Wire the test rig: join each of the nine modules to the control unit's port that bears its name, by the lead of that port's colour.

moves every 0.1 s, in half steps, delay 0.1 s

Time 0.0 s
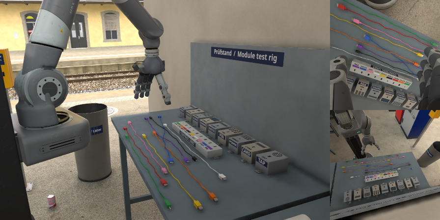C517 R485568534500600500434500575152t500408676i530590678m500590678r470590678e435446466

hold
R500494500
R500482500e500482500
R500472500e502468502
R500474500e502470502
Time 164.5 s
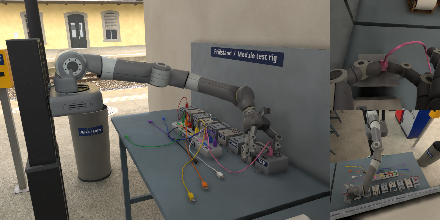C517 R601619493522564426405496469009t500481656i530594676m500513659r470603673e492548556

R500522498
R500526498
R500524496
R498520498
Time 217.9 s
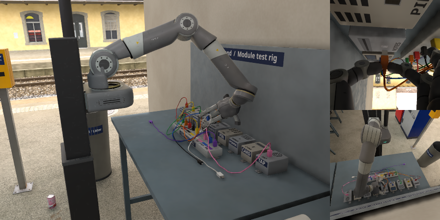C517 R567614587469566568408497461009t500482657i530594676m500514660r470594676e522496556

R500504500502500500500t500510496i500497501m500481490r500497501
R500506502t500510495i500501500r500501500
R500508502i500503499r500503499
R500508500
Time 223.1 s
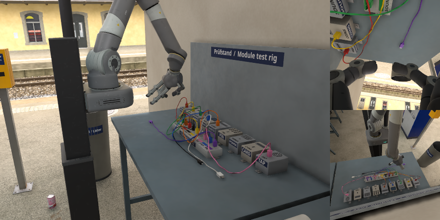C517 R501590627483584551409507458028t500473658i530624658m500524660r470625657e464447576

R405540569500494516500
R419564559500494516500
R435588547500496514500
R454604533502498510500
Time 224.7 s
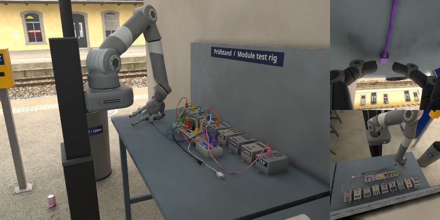C517 R473634649470581551409491459028t500473658i530624658m500524660r470625657e474481610

R502518500
R502516500
R500518498i500498501
Ri500498501
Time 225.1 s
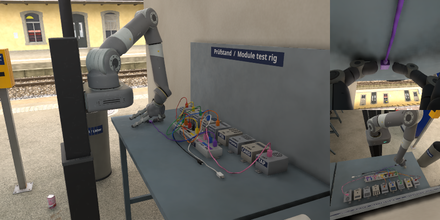C517 R473637650470580551409492459027t500474656i530626656m500524660r470625657e476484611

R498516496
Rt500498503i500496503
hold
Rt500501503i500499500m500496500
Rt500503502m500495500
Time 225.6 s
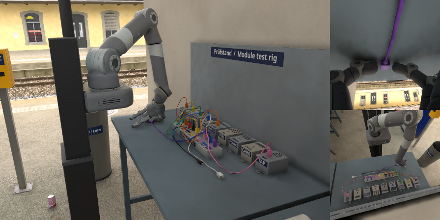C517 R473637650469581551409491459027t500474656i530624657m500524660r470625657e476485611

Rm500495500
Rm500495500
Rt500502502m500495500
Rm500495500
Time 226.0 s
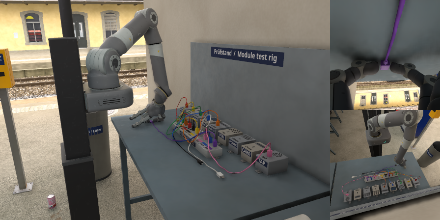C517 R473637650470581551409491459019t500477656i530625657m500519660r470625657e476485611

Rt500497502m500495500
Rt500501501m500494497r500499501
Rt500509497i500496503m500482489r500496504
Rt500517492i500493506m500472479r500493506
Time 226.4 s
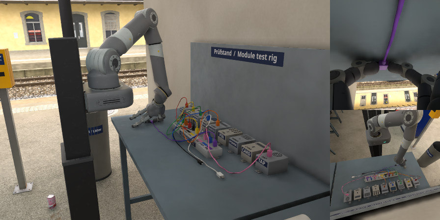C517 R473637650470581551409491459015t500477655i530625657m500515660r470625657e476485611

R498512496t500520490i500489509m500470477r500491507
R498502496t500521490i500487510m500469478r500490507
R500486498t500521490i500487510r500493505
R502460502i500488509m500468476
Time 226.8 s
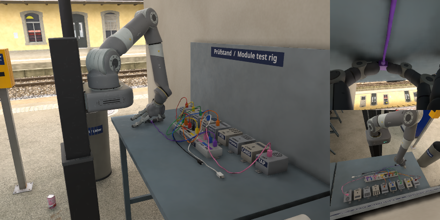C517 R472637649468581550409489460011t500478656i530621660m500513659r470612668e476484611

R502444502r500501499e476452480
R500460500t500519490m500469477r500502499
R500486500t500516492i500501499m500473482r500501500
Rt500512494i500501499m500478486r500500499
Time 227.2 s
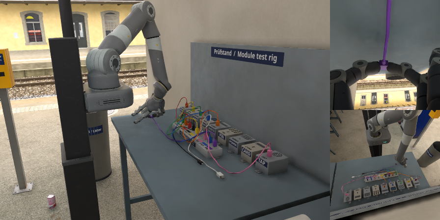C517 R472628649470581551409491460011t500479656i530604673m500513660r470605672e472476608

R502500500502500500500t500509496m500483490r500499500
Ri500505497m500484490r500498501
Rt500509496i500507496r500494503
R500496500r500495503
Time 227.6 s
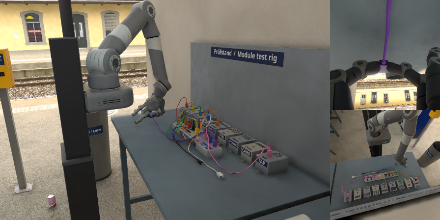C517 R473628649470580552409492460011t500479657i530599675m500513660r470604672e473476607

R502476492
R504450480
R508424466
R513408452t500510495i500502499m500482489r500500499
